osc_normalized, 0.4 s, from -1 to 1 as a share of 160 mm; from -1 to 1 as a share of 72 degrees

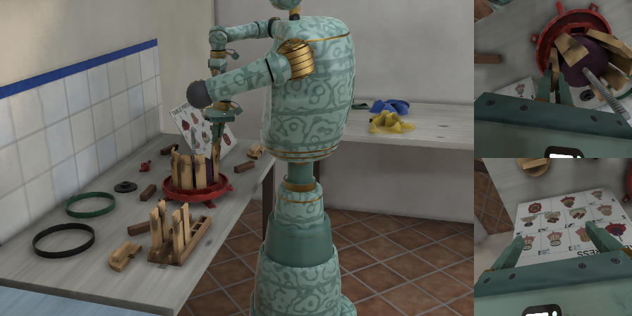R 339 -400 328, 0 0 -100, 20 98 0, 110. L 318 -25 202, 16 6 -99, 75 65 16, 10. Base. Camera 115 1821 821, 6 -93 -35, -100 -6 -2

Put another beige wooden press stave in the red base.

[0.000, 0.000, 0.000, 0.000, 0.000, 0.000, -1.00, 0.035, -0.008, -0.034, -0.007, -0.001, 0.000, 1.00, 0.000, 0.000, 0.000]
